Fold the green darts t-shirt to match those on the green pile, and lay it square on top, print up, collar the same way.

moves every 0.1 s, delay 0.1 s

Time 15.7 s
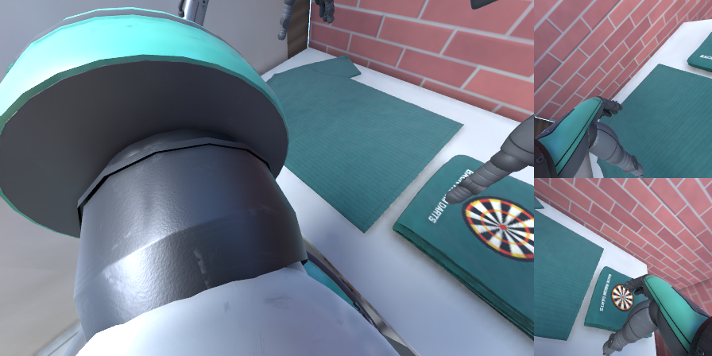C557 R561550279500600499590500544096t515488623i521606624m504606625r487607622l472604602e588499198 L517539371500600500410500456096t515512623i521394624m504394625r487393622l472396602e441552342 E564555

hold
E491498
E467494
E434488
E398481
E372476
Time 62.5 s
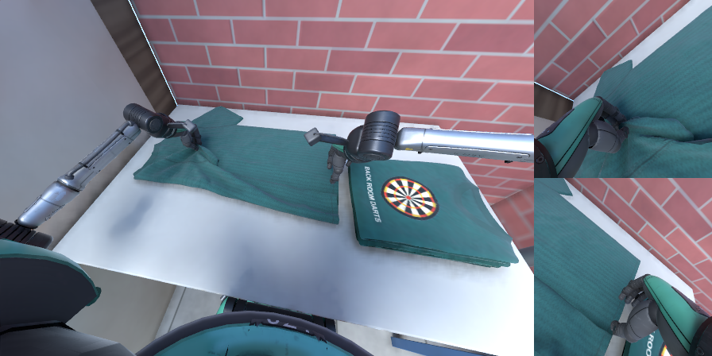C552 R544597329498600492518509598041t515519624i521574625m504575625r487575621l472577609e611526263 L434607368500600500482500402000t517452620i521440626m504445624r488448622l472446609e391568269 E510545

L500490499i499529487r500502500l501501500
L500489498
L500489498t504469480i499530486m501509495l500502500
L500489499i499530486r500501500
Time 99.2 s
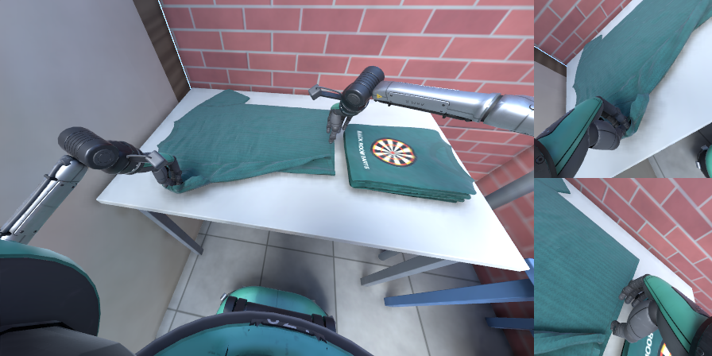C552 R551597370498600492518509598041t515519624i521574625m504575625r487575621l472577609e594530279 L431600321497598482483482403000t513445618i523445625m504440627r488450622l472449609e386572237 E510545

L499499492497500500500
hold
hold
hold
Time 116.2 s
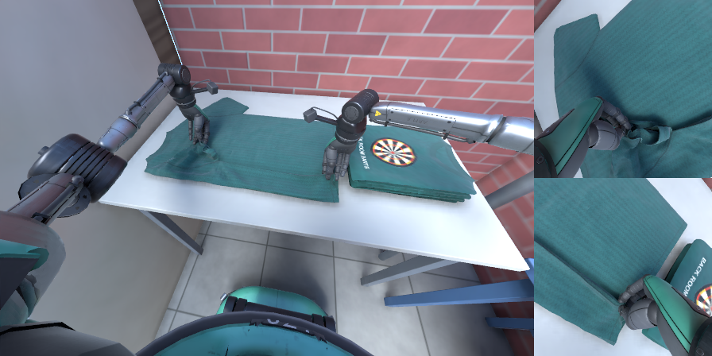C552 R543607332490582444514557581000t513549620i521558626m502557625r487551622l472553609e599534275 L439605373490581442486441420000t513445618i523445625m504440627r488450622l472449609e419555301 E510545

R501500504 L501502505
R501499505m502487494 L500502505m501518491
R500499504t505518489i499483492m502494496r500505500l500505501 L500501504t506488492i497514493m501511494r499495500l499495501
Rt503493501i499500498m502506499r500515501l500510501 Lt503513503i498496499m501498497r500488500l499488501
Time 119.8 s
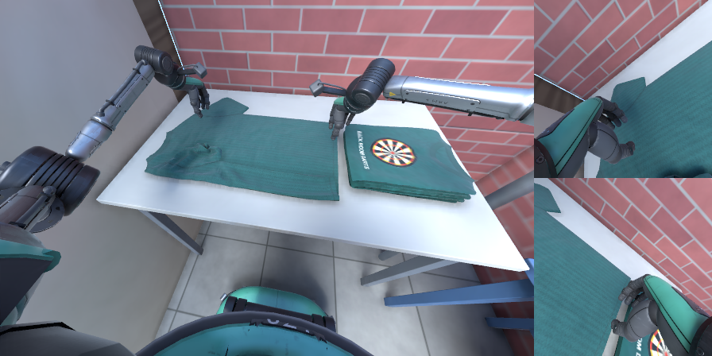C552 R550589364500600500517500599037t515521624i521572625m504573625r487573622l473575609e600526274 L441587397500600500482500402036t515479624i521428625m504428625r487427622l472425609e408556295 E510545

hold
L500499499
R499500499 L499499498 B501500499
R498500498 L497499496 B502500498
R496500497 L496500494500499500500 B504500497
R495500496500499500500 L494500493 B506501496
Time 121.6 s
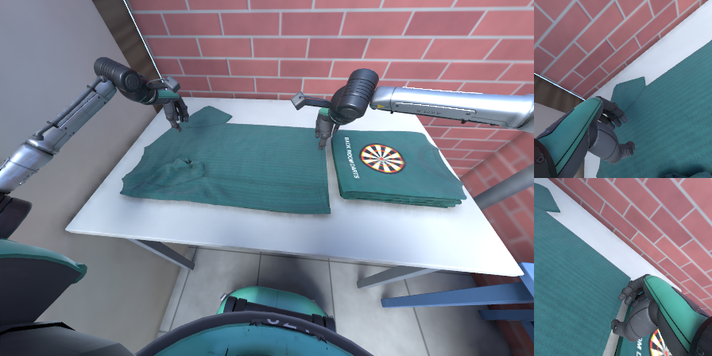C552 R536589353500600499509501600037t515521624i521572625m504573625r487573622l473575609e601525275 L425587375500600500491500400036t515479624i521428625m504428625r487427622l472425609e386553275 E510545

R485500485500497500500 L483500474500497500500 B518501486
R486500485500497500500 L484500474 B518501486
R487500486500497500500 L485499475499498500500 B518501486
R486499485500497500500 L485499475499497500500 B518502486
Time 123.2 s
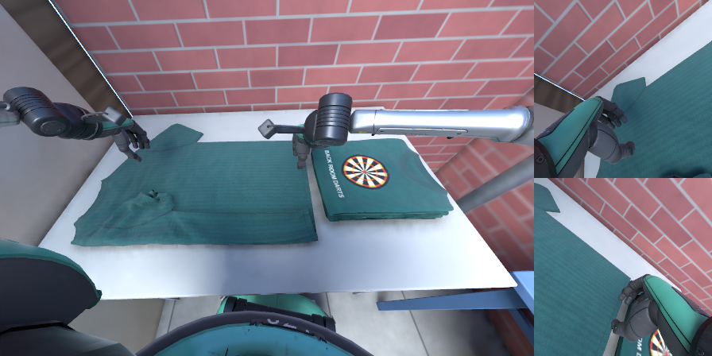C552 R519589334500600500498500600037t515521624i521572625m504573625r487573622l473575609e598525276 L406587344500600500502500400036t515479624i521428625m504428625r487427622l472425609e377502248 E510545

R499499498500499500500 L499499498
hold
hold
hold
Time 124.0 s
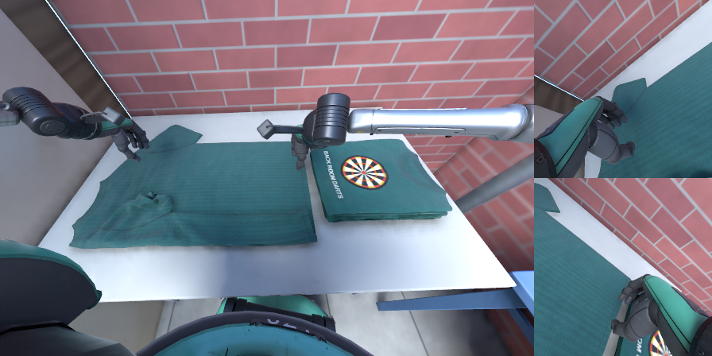C552 R519589337500600500497500600038t515520624i521573625m504573625r487574622l472576609e597525277 L405588347500600500502500400037t515480624i521427625m504427625r487427622l472424609e376507251 E510545

R499502519 L497501527502500500500
R499502521 L497501530
R499502523 L497502532502500500500
R500503524 L495504533
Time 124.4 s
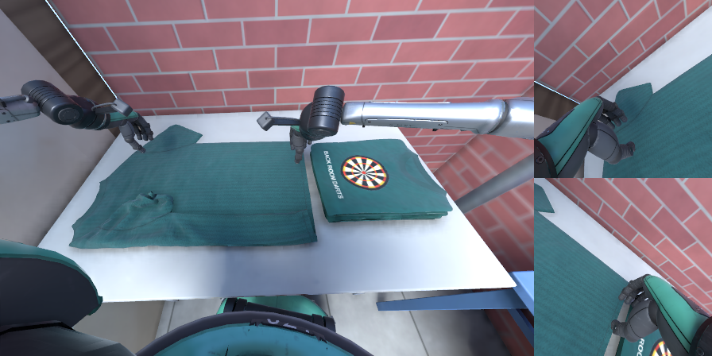C552 R518590344500600499497501600038t515520624i521573625m504574625r487574622l472576609e593526280 L404588358500600502502502400038t515480624i521427625m504427625r487427622l472424609e374524257 E510545

R499504524 L495505534502499500500
R499504524 L495506534
R500505523 L497506535502500501500
R500506522 L497507534502500501500
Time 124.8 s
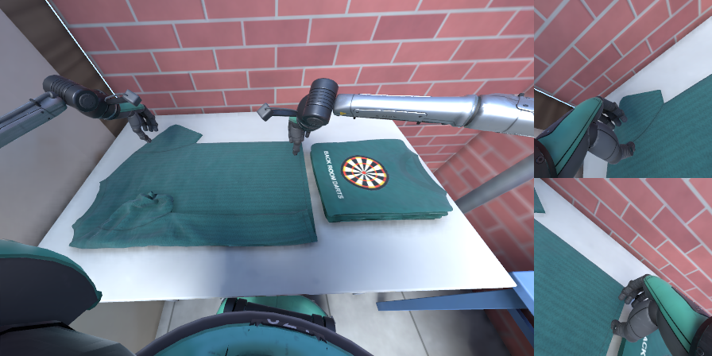C552 R518592354500600499497501600039t515520624i521573625m504574625r487574622l472576609e589527282 L402591372501600503503503400038t515480624i521427625m504427625r487427622l472424609e380548265 E510545

R501508521 L497508533
R500508520 L496509532
R500509519 L496509530
R500509517 L497509528
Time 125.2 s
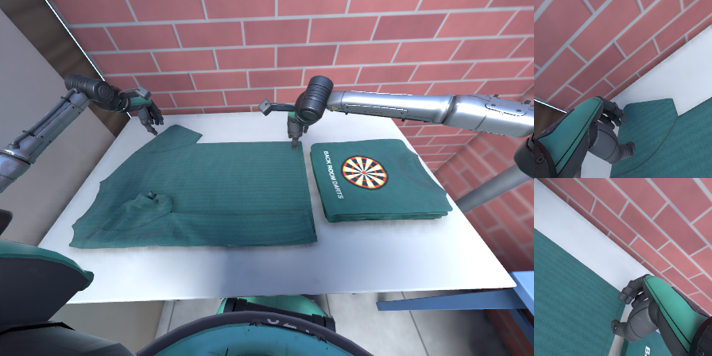C552 R518595363500600499497501600039t515520624i521573625m504574625r487574622l472576609e584530285 L401594385501600504503504400038t515480624i521427625m504427625r487427622l472424609e389556277 E510545

R500509515 L497509526
R501508514 L497509524
R500508512 L497509521
R500507511 L498508519
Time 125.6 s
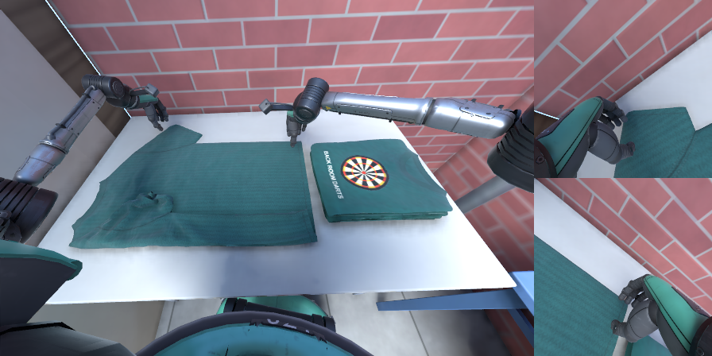C552 R518599369500600499497501600039t515520624i521573625m504574625r487574622l472576609e580532286 L400598395500600504503504400038t515480624i521427625m504427625r487427622l472424609e398558286 E510545

R500506510 L498507516
R501505508 L498505514
R500503505 L499503508
hold
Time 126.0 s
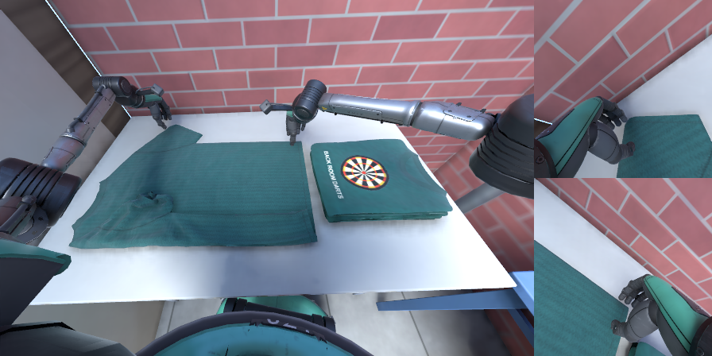C552 R518601373500600500497500600039t515520624i521573625m504574625r487574622l472576609e577534287 L399601402500600504503504400038t515480624i521427625m504427625r487427622l472424609e403557291 E510545

hold
hold
hold
R501503500 L500503501
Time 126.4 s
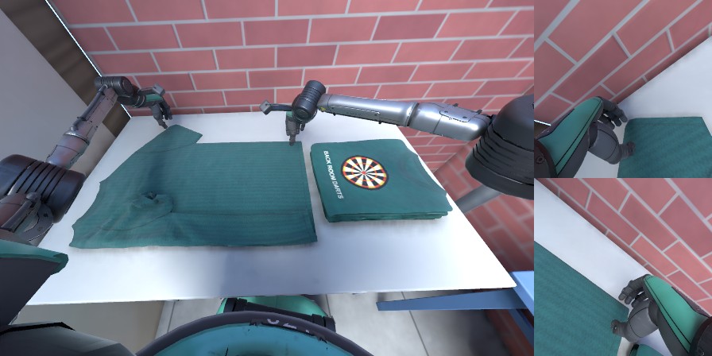C552 R518601373500600500497500600039t515520624i521573625m504574625r487574622l472576609e577534287 L399601402500600505503505400038t515480624i521427625m504427625r487427622l472424609e403557291 E510545

R501507501 L501507502499500500500
R501511502 L503510503498500500500
R500512503 L503512504498500500500
R500513503 L504513504498500500500
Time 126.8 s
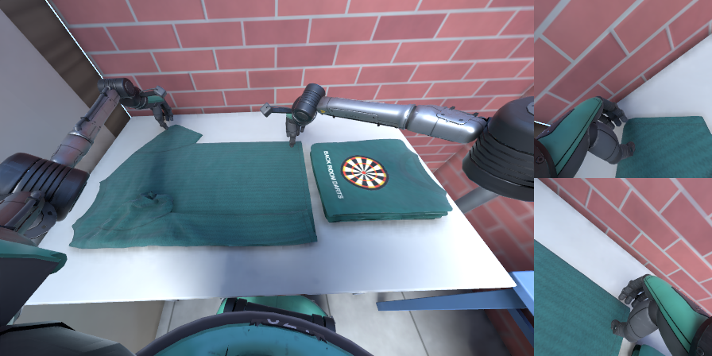C552 R518604373500600500497500600039t515520624i521573625m504574625r487574622l472576609e576536287 L400604403500600503503503400038t515480624i521427625m504427625r487427622l472424609e406557293 E510545

R500513502 L503512504498500500500
R500511502 L503511503
R501509502 L502508502499500501500
L502505501
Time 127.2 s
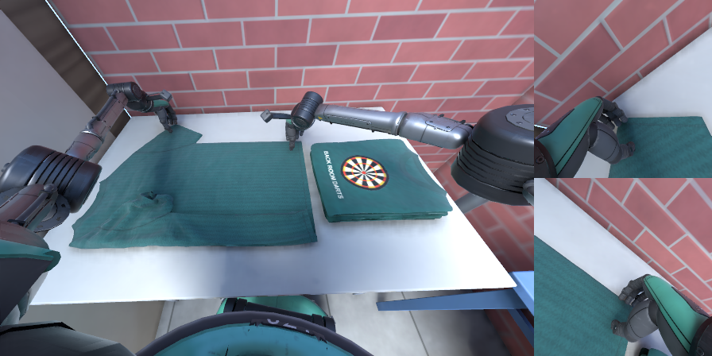C552 R518609375500600500497500600039t515520624i521573625m504574625r487574622l472576609e574538288 L401609404500600501503501400038t515480624i521427625m504427625r487427622l472424609e410556296 E510545

R501502500
L500500500
hold
hold
R500500500
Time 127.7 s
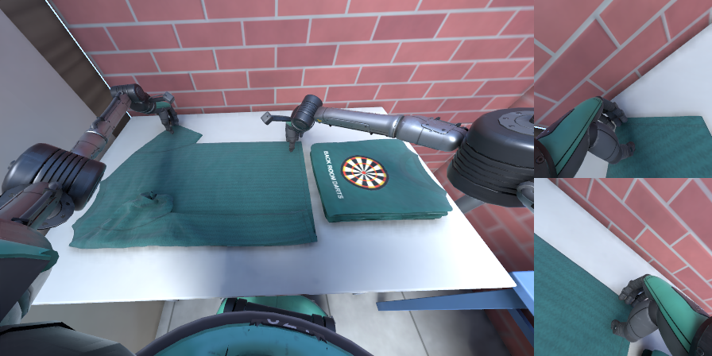C552 R518610375500600500497500600039t515520624i521573625m504574625r487574622l472576609e574539288 L401610404499600500503500400038t515480624i521427625m504427625r487427622l472424609e411556297 E510545

R500502500 L500501500
R500503500 L500503500
R500503499 L501503500
R499503500 L501503500
R500503500 L500503499
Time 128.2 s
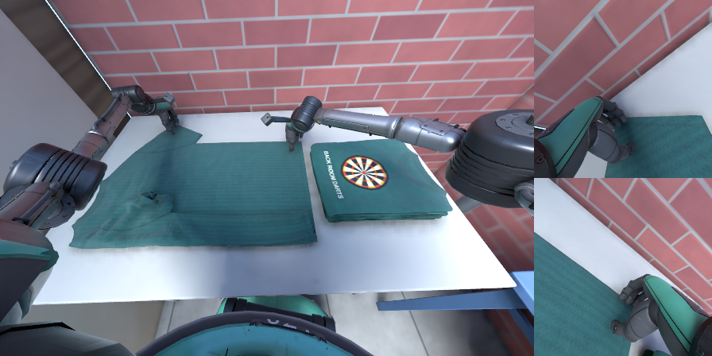C552 R518611375500600500497500600039t515520624i521573625m504574625r487574622l472576609e574539288 L402611404499600500503500400038t515480624i521427625m504427625r487427622l472424609e411556297 E510545

R500503500 L499503499
R500504499 L499503499
L500504500
hold
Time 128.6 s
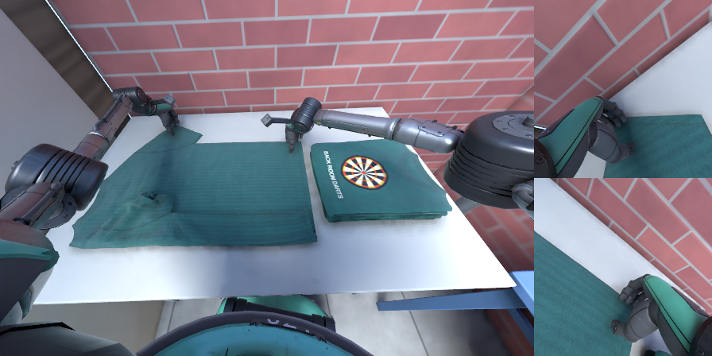C552 R518612375500600500497500600038t515520624i521573625m504574625r487574622l472576609e573540288 L401612405499600501503501400037t515479624i521427625m504427625r487427622l472424609e412556297 E510545

hold
hold
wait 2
L500504500499500499500
Rm500499501
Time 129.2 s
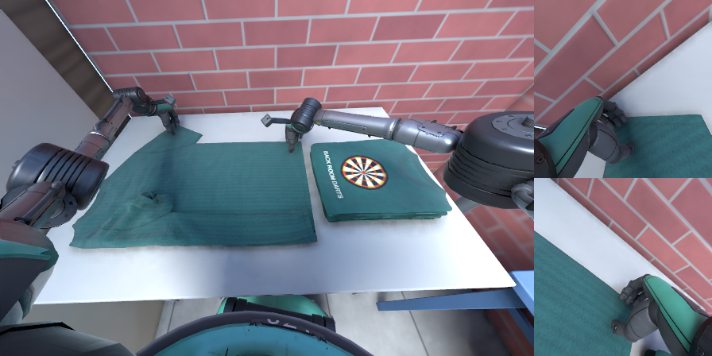C552 R518612375500600500497500600038t515521624i521573625m504574625r487574622l472576609e573540288 L401612405500600500503500400037t515479624i521427625m504427625r487427622l472424609e412556298 E510545

Rt500504500i500498500m500499500r500496500l500496500 Lt500496500i500502500m500501500r500504500l500504500
R500504499t501514497i500492498m500496499r500494500l500494500 L500504499t501485497i500507499m500503499r500505500l500505500
R500504498t503528492i499485497m500493498 L500504498t503472492i500514497m500507498l500505500
R500504498t505538484i499479494m500489497r500496500l500496500 L499504497t505461484i499521494m500512497r500504499l500504500
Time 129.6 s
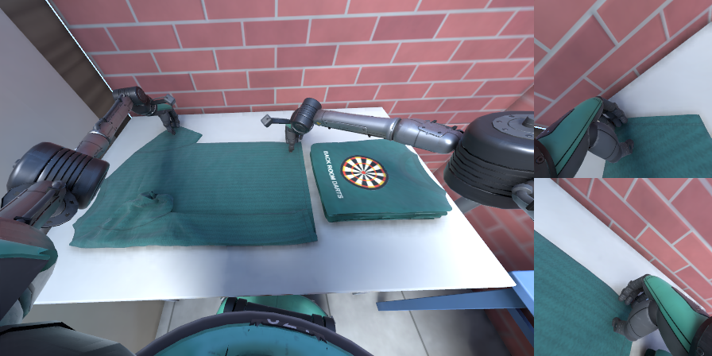C552 R518612375500600500497500600019t516534621i521565624m504569624r487569622l472571609e573540288 L402612404500600500503500400018t516465622i521434624m504430624r487431622l472429609e412556297 E510545

R500503498t504531485i499482494m500489497r500496500l500496500 L499503497t504469485i499518494m500512497r500504500l500504500
R500502497t501515494i500487496m500493499r500495500l500495500 L499502496t501487495i500510497m500508499r500506500l500505500
R501502496t501509497i500489497r500495500l500495500 L500502497t500497500i500508499r500506500l500506500
R501503497t500504500i500490498m500498501r500495500l500495500 L500503497t500503503i500505500m500500502r500506500l500506500
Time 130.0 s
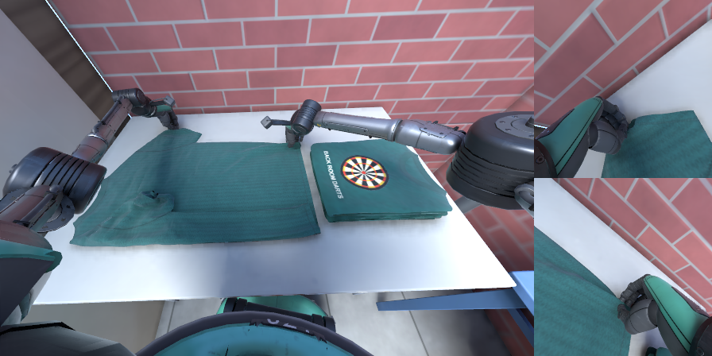C552 R518612374500600500497500600000t517548618i521562624m504561623r487563622l472565609e574540288 L402613403500600500503500400000t517447616i521441623m504442622r487437622l472435609e410558296 E510545

R500504497t499501500i500491498r500496500l500496500 L500504497t500505503r500503500
R500504497t499498502i500493499r500496500l500496500 L500504497t499511505i500501500m500497502r500499500l500499500
L500505497t499516506i500498501m500497502
R501505497t499498501 L500505497t499516506i500496502r500498500
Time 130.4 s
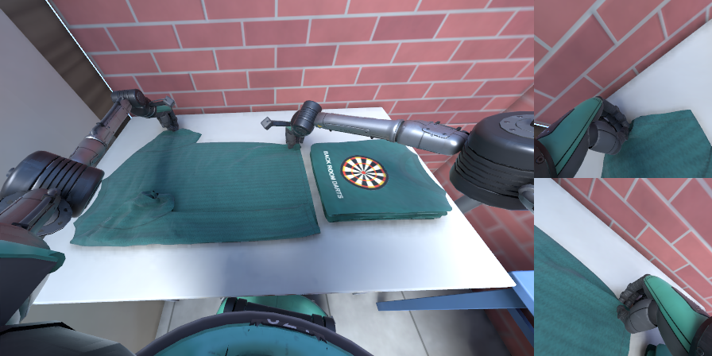C552 R518612373500600501497499600000t517545620i521560625m504560624r487558622l472560609e575540288 L402613402501600501503501400001t516458621i521442624m504440624r487439622l472437609e409558295 E510545

R500505497t500507498i500490497m500496500r500498500l500498500 L500505497t500506502i500496501r500503500l500503500
R500504496t501510496i500489496m500496499 L500505496t500495499i500501500m500501500r500505500l500505500
R500504497t502521489i499483493m501493497 Lt502483494i500508498m500504499
R500505497t503524486i499481492m501492496r500499500 L499505497t504472486i499515494m500507497
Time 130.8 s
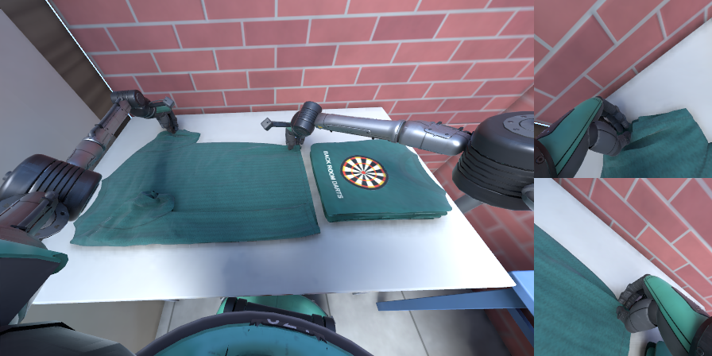C552 R518612372500600501497499600000t517546620i521560625m504559624r487556622l472558609e576539287 L402613401500600501503501400000t516456621i521443624m504441624r487443622l472441609e408559293 E510545

R501505497t504528483i499478490m501491496 L499504497t505469481i499517492m500509496
R501504496i499477490l501499500 L499504496t505473483i499518492m501508497r500501500l500501500
R501504496t504529482m500490496r500499500 L499504496r500501500
R501504497i502476490l500498500 Lt506476484i500520491r500502500l501502500
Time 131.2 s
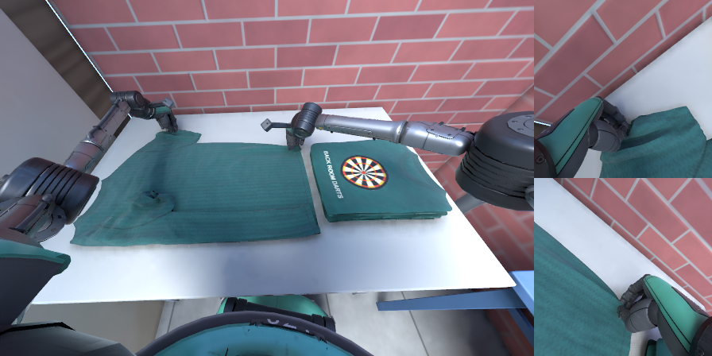C552 R518612371500600501497499600000t516547620i518560625m504558624r487555622l473557609e577539287 L402613400501600501503501400000t515448618i519442624m505446623r487444622l472442609e406560292 E510545

R500500501500500500500t505529482i502475490m500490496r500498500 L500501501500500500500t500510506i502501501m499500502r500505500l501504500
Ri501474489m501489496 Lr500506500l500505500
R499501502t504530482r500498500l500499500 L501501502t500507505i500502501m500501502r500506500l500505500
Rt504530481i500474488m501490495l500498500 Lt500502502i500504500m500503501r500505500l500505500
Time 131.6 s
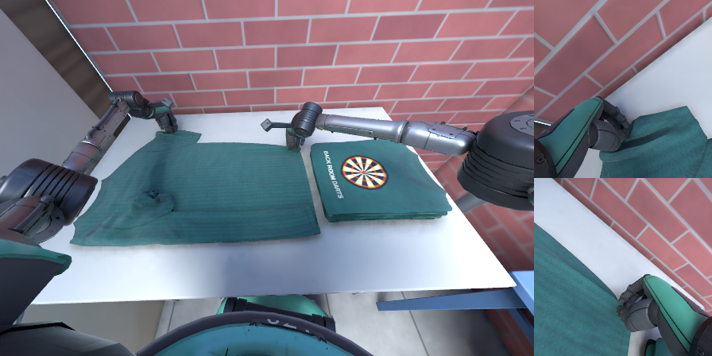C552 R518612371500600501497499600000t517547620i520560626m504556624r487553622l472556609e577539287 L402612400501600501503501400000t515456624i521444625m504446625r487451622l472448609e406560292 E510545

Lt500498501i500504501m500504501l500504500
Rt504531480i500473488m500489495r500499500 Lt500497500i500505500m500505500
Li500507499m500506500
Lt501493498m500503499
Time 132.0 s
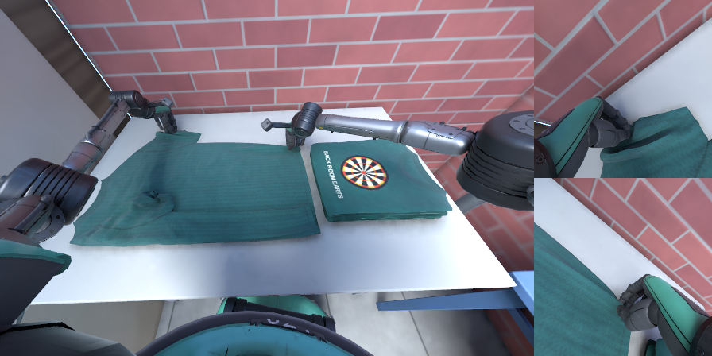C552 R518612371500600501497499600000t516547620i520560626m503556624r487552622l472554609e577539287 L402612401501600501503501400000t514457625i521447626m504450626r487453622l472451609e406560292 E510545

Rr500499500 Lt503476490i499515494m501507496
Ri500472488l500499500 Lt506460478i497523489m501511493
Lt507455472i496526486m501513492
hold
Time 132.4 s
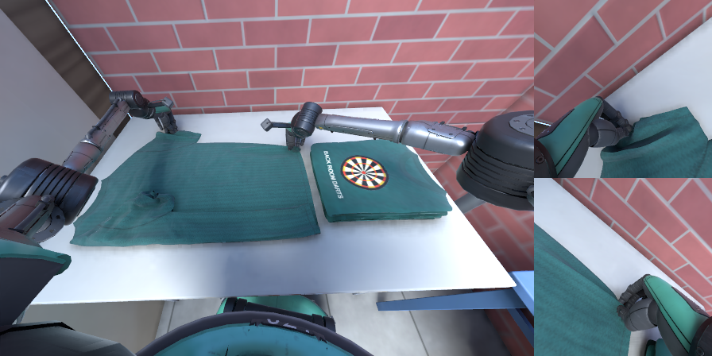C552 R518612371500600501497499600000t517547620i520560626m503555624r487551622l472553609e577539287 L402612401501600501503501400000t516452624i523448626m507452625r487453622l472451609e406560292 E510545

Rt505532480i499472487m502489495
Rr500499500 L500501501
L500498502t507461474
Rl501499500 L500496502499500500500m500512493
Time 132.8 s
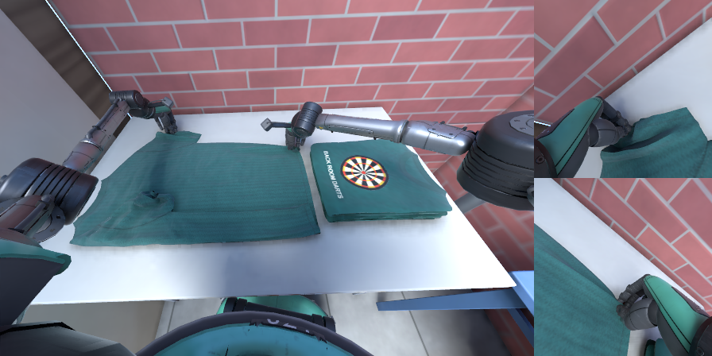C552 R518612371500600501497499600000t518548621i522560626m505555625r487551622l472553609e577539287 L402612401501600501503501400000t514450623i522449626m505452625r487453622l472451609e407560292 E510545

Rm500488494 L500493503i496525487
Rt503532479i497471486 L500491503499500501500t505473484i497514493m500505496r500495500l499495501
L501490502t502501498i499497499m500489500r499482502l498487501
Rr500499500 L501490500t502523501i500484499m500476502r500479501l500476500
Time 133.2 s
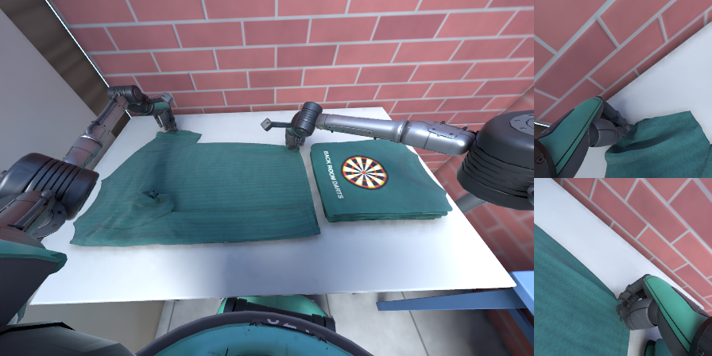C552 R518612371500600501497499600000t518548621i522560626m503553624r487550622l473552609e577539287 L402609402500600500503500400000t514450623i519444627m504449624r487446623l471445610e407558294 E510545

L501489499t502527502i501484500m500481502r500480500l501481500
L501489499t501525502i500486499m500486500r501489498
L502490498i500494500l501496499
L501492498
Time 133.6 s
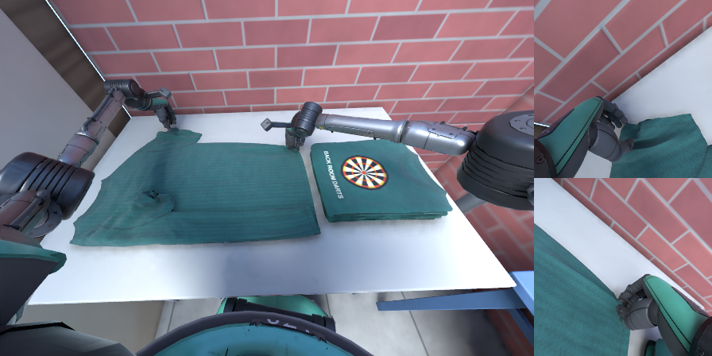C552 R518612371500600501497499600000t518548621i522560626m503553624r487549622l473552609e577539287 L402605401500600500503500400034t515477624i520429625m504428625r487427622l472427610e406557293 E510545

L500493498
L500496499
hold
hold
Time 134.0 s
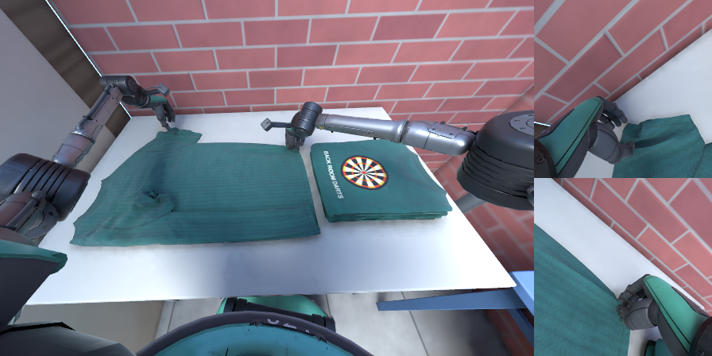C552 R518612371500600501497499600000t518548621i522560626m503553624r487549622l473552609e577539287 L402603400500600500503500400036t515479624i521428626m504427625r488427621l472425609e405557292 E510545

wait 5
L499501499500502500500t500502500i500498499m500498500r500499500l500498500
L498503497501504500500t500504500i500496499m500496500r500496500l500496500
L497506496501505500500i500496500
L497508496501506500500r500498500
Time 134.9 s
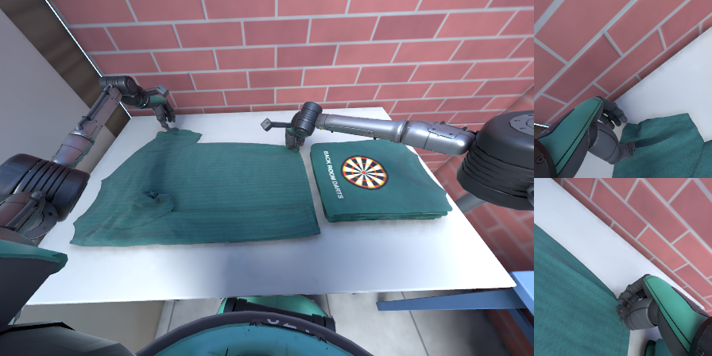C552 R518612371500600501497499600000t518548621i522560626m503553624r487549622l473552609e577539287 L402604400500600500499500400041t515481624i521425625m504425625r488424621l472423609e404558291 E510545

L497509497501506500500
L497510498502506500500
L498510499502506500500
L499510499501505499500
